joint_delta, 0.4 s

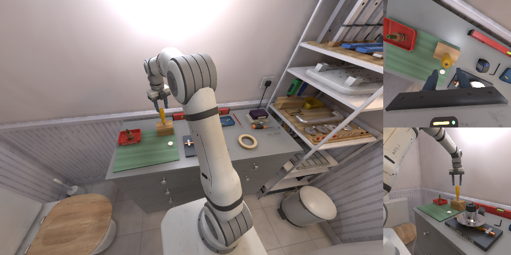R joints -12 29 81 0 71 -12, 630 122 221, -2 -1 -100, 41 -91 0, 45. Torso joints 510. Base. Camera 3 128 664, 68 -20 -70, -28 -96 0

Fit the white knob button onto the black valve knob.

R515442705504346649500 B500500500
